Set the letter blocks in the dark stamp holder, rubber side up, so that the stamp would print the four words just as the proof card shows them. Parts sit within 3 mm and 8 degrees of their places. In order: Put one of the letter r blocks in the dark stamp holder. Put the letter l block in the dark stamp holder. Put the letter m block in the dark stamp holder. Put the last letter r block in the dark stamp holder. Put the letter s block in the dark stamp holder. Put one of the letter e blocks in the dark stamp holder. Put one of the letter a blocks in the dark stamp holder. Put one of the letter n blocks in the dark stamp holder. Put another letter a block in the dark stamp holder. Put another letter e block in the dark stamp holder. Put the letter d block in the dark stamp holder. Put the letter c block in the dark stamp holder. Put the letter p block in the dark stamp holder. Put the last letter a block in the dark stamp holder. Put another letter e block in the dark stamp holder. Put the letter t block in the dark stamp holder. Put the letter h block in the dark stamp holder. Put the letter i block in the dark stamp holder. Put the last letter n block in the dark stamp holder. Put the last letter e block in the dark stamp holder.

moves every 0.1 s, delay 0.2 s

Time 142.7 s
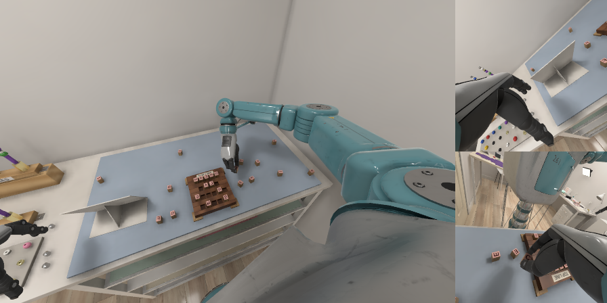C545 R507617344526596494474501404005t516533624i516560625m507545563e558559337 L395597269500600500540500408096t515512623i521394624m504394625e381512187 E465545

R485500472500470499500t501515495e474490502
R489500478500477499500e478488502
R492501484499484500500e485493500
R495503491499491500500
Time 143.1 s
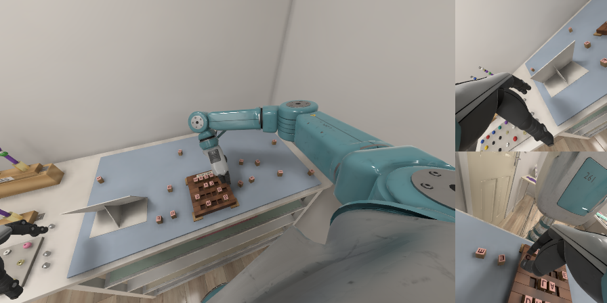C545 R500617332526596507522501402005t516533624i516560625m507545563e546558338 L395597269500600500540500408096t515512623i521394624m504394625e381512187 E465545

R498505496500495500500
R499504499
R499502499
R500501500
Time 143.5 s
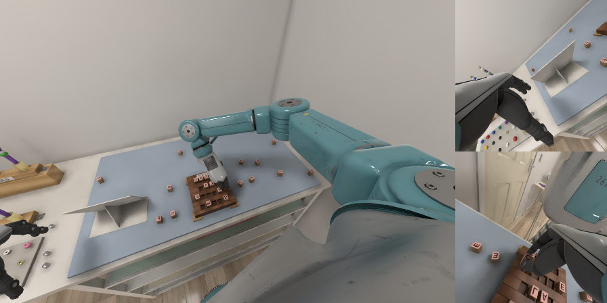C545 R498618329525596510535501406005t516533624i516560625m507545563e541556337 L395597269500600500540500408096t515512623i521394624m504394625e381512187 E465545

hold
hold
hold
R499504500498500500500
R499507500497499500500
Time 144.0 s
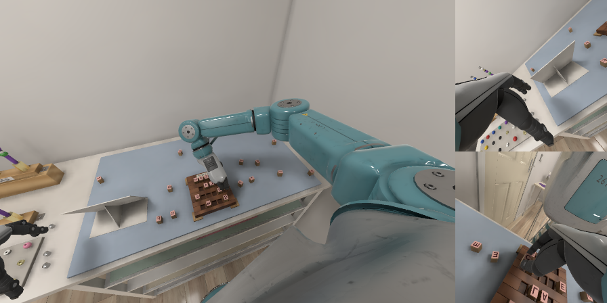C545 R498619328525596510535501406005t516533624i516560625m507545563e541557337 L395597269500600500540500408096t515512623i521394624m504394625e381512187 E465545

R499509500
R499509501
R500508501
R500507500
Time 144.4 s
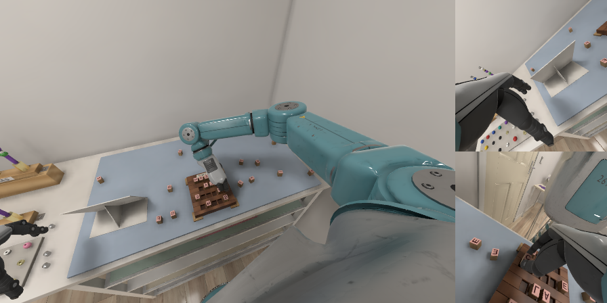C545 R498622328525596507536498407005t516533624i516560625m507545563e539558337 L395597269500600500540500408096t515512623i521394624m504394625e381512187 E465545

R500507500
R500506500t500514496i503484494
R500504500
hold
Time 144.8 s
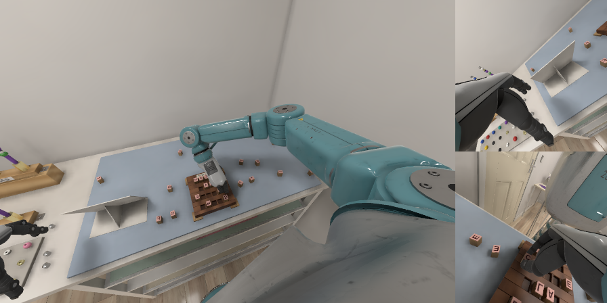C545 R498625329525596508535498407005t516533624i516560625m507545563e539560336 L395597269500600500540500408096t515512623i521394624m504394625e381512187 E465545

hold
Rt501511497i501488496
Rt500504499i500496499
Rt500499500i500501500
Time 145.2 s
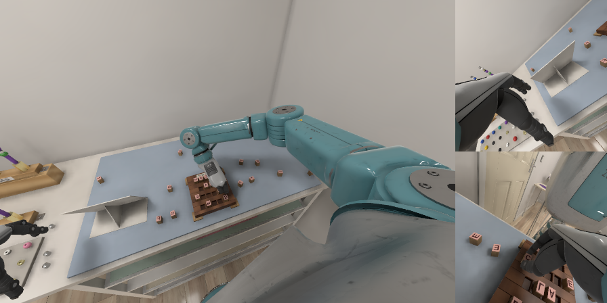C545 R497626329525596508536498407005t515532624i516560625m507545563e539561336 L395597269500600500540500408096t515512623i521394624m504394625e381512187 E465545

Rt500499500i500501500
Rt500498500i500501500
Rt500498500i500502500
Rt500497500i500503500
Rt500497500
Rt500497500i500501500
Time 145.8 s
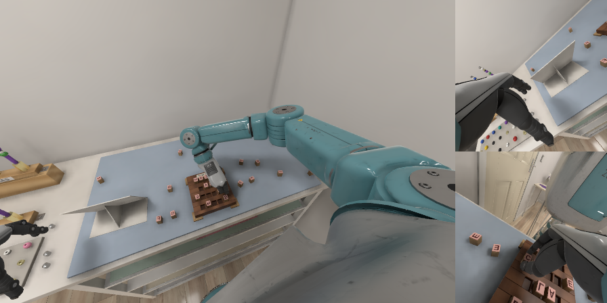C545 R498626329525596508536498407009t515530624i516563626m507545563e539560336 L395597269500600500540500408096t515512623i521394624m504394625e381512187 E465545

hold
R500499500t500498500
R500494500
R500487500t500501500m500500502
R500480500i500501500m500497504e502486504
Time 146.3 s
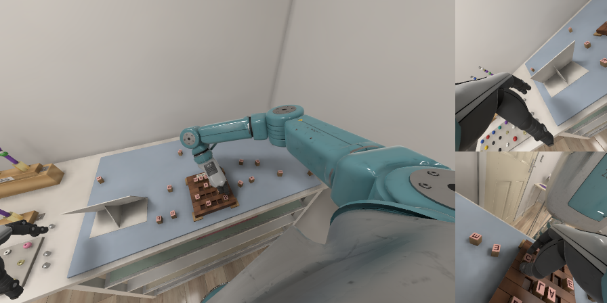C545 R498625329525596508536498407013t515527624i516565626m507545563e539560336 L395597269500600500540500408096t515512623i521394624m504394625e381512187 E465545

R500478500m500500505e500480505
R500481500m500500504e500484504
R500487500m500500503e500492502
R500494500m500501504e500497501
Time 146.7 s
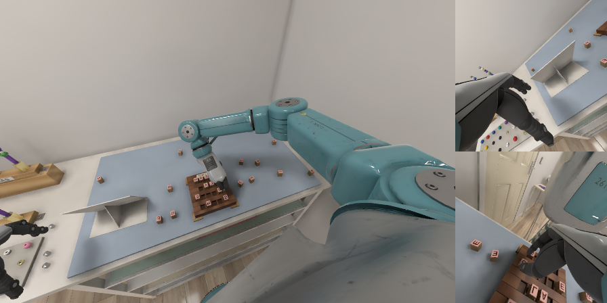C545 R498618329525596508536498407012t515528624i516566626m507543566e539555338 L395597269500600500540500408096t515512623i521394624m504394625e381512187 E465545

R500498500499500500500
Rm500501503
hold
Rm500500502 B500501500
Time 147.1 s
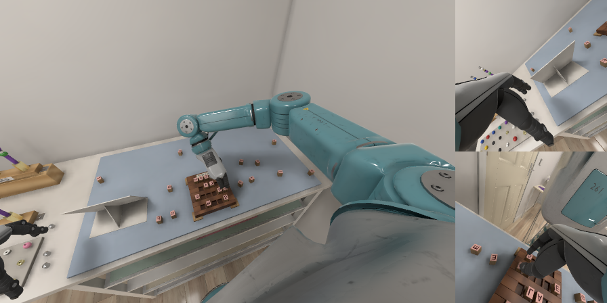C545 R498614328525596507536498407012t515528624i516566626m507544571e540553338 L395597269500600500540500408096t515512623i521394624m504394625e381512187 E465545

B496509501
Rm499499501 B488522501
B482534501
Rm500499501 B480538502
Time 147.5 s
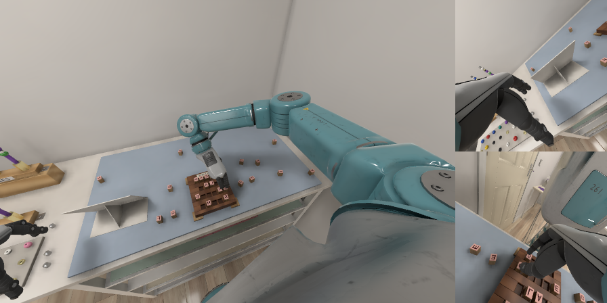C545 R497614328525597507535497407012t515528624i516566626m507544573e539552337 L395597268499600500540500408096t515512623i521394624m504394625e381512186 E465545

B482534502
B489522501
hold
hold
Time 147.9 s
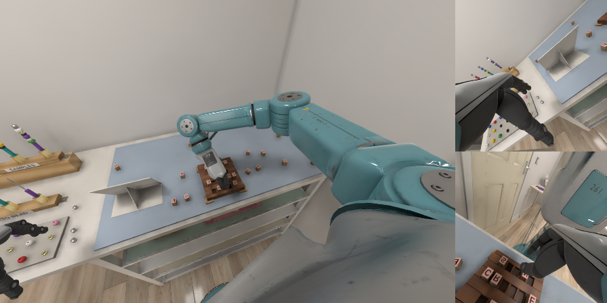C545 R498614329525596507536498407012t515528624i516566626m506543574e540553339 L395597269500600500540500408096t515512623i521394624m504394625e382512188 E465545

hold
hold
hold
hold
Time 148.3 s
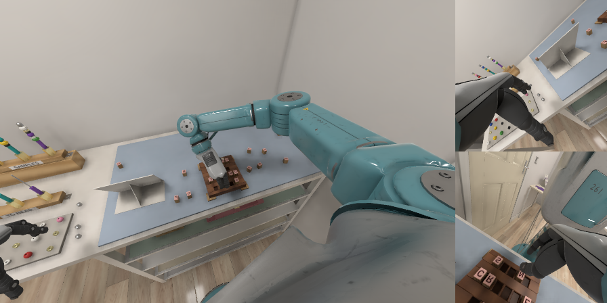C545 R497614328525597507536497407012t515528624i516566626m506543574e540553338 L395597268500600500540500408096t515512623i521394624m504394625e381512186 E465545

hold
hold
hold
R506500507500505502500t500497500i499503500
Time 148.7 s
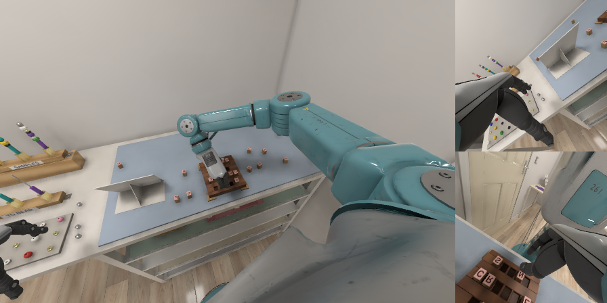C545 R498614329525596507536497407012t515528624i516566626m506543574e540553338 L395597268500600500540500408096t515512623i521394624m504394625e381512187 E465545

R513500515499511504500
R522500525498518507500
R529500534499525509500
R536500541500531511500
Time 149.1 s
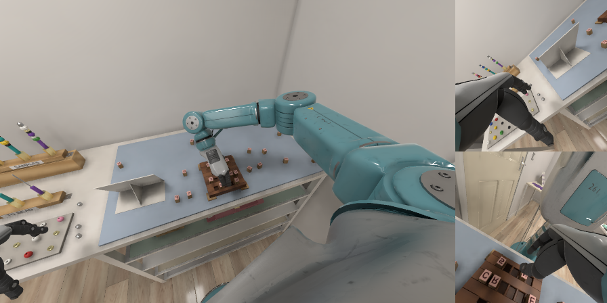C545 R500614332523597505528498404015t515526624i515568626m506543574e545552339 L395597269500600500540500408096t515512623i521394624m504394625e381512187 E465545

R540500545501533512500e555494492
R541500546503534513500e553492488
R540500545505535513500
R540500544506534512500
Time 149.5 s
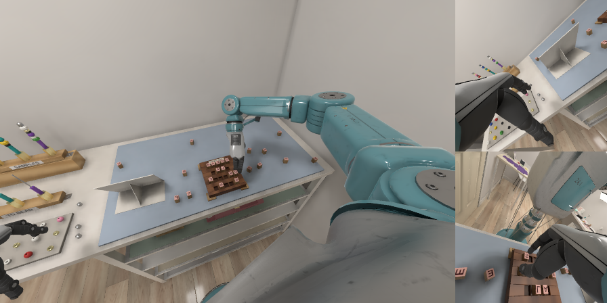C545 R514614348507600497485498401016t515525624i515569626m507543574e567551337 L395597268500600500540500408096t515512623i521394624m504394625e381512187 E465545

R541500544507534510500
R540501544509535509500
R539501544510535508500
R539501543511534507500
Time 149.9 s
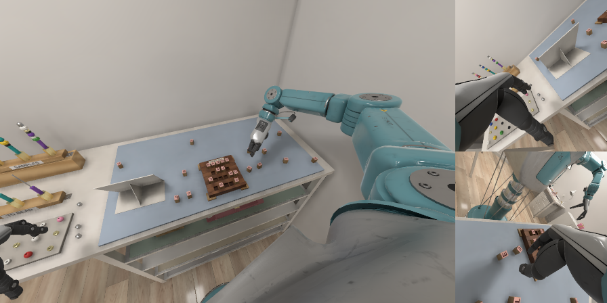C545 R531614368490599506438499422016t515525624i515569626m507543574e585550330 L395597268500600500540500408096t515512623i521394624m504394625e381512187 E465545

R538501543512534506500
R537501543513534504500
R536501542513534502500
R533501539513532501500
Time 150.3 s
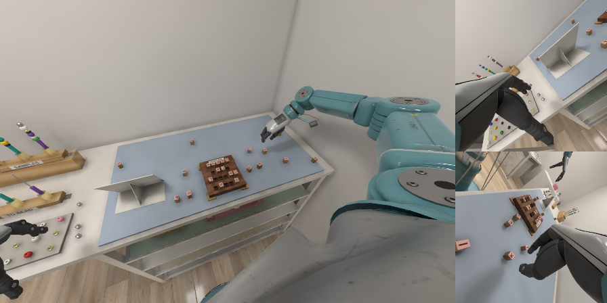C545 R548614388488595528407499463016t515525624i515569626m507543574e597548323 L395597269500600500540500408096t515512623i521394624m504394625e381512187 E465545

R528502535511528500500
R521504528509522499500
R514506520506516498500
R507507511504509499500
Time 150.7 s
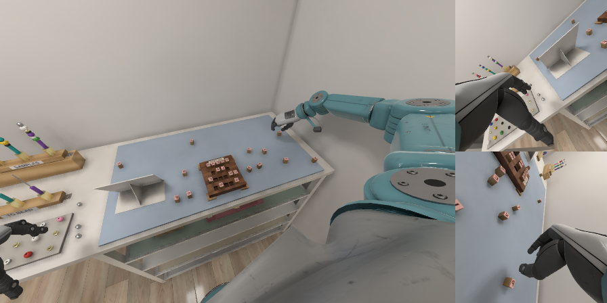C545 R564614406504588547401500510016t515525624i515569626m507543574e601547319 L395597269500600500540500408096t515512623i521394624m504394625e381512187 E465545

R503506506502505499500e497499503
R501505502
R499502501
hold
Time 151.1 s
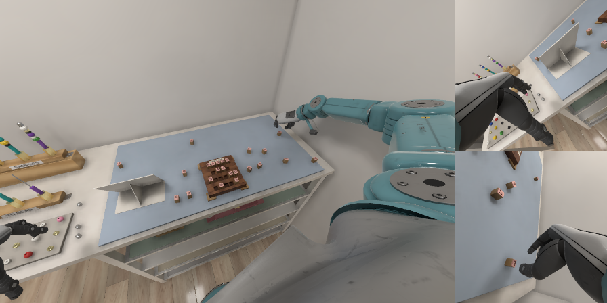C545 R569617412514585551404500527016t515525624i515569626m507543574e600548320 L395597269500600500540500408096t515512623i521394624m504394625e381512187 E465545

hold
hold
R500508501t500498500i500502500
R501517503501501501500
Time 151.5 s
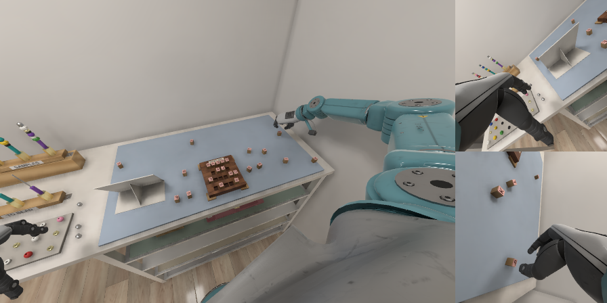C545 R569617413515585551404501527016t515525624i515569626m507543574e600548320 L395597269500600500540500408096t515512623i521394624m504394625e381512187 E465545

R502521507t500499500
R503521509
R503517509
R502513507
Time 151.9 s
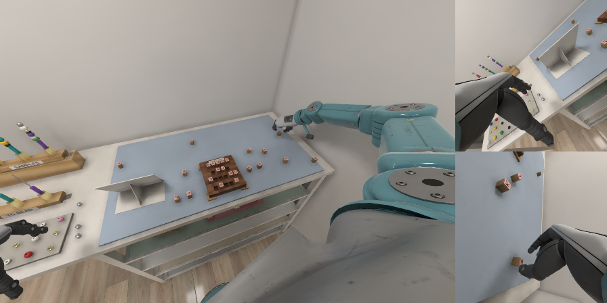C545 R569624415514585551404499528018t515524624i515570626m507543574e597551322 L395597269500600500540500408096t515512623i521394624m504394625e381512187 E465545

R501507504
hold
hold
Rt500502500i500496499
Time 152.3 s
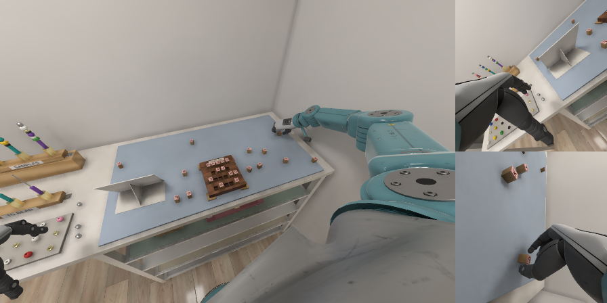C545 R570629417514585551404499528018t515524624i515570626m507543574e592557325 L395597269500600500540500408096t515512623i521394624m504394625e381512187 E465545

Rt500505500i500494499
Ri500495500
Rt500504500i500496500
Rt500503500i500496500
Rt500503500i500495500
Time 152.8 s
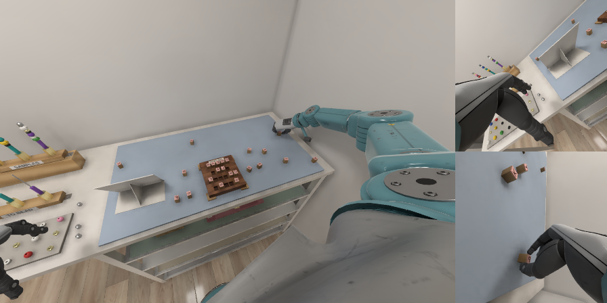C545 R570629417514585551404499528011t515528624i515565625m507543574e592557325 L395597269500600500540500408096t515512623i521394624m504394625e381512187 E465545

Rt500504500
Rt500504500
Rt501504499i501495499m500500499
Rt501509497i502489496m500500497
